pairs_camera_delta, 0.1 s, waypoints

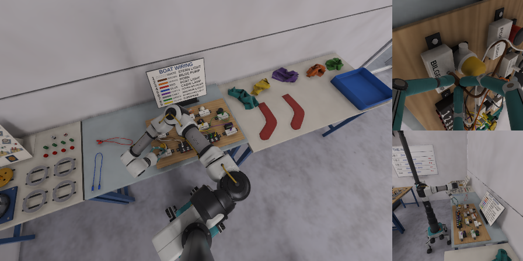R -226 143 1104, 29 -19 94, 30 -91 -28, 8, tips 0 -12 199, 7 6 199, -8 6 199. Base. Camera 1105, 0 -46 -89

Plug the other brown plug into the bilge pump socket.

position x=+1 y=+2 z=+3 rotation rx=-0.3 ry=-0.1 rz=+0.0 grip=-8 thumb thumb_x=+0 thumb_y=-1 thumb_z=+1 index index_x=-6 index_y=-4 index_z=-2 middle middle_x=+6 middle_y=-4 middle_z=-2 | base forward=+0 left=+0 turn_left=+0.0
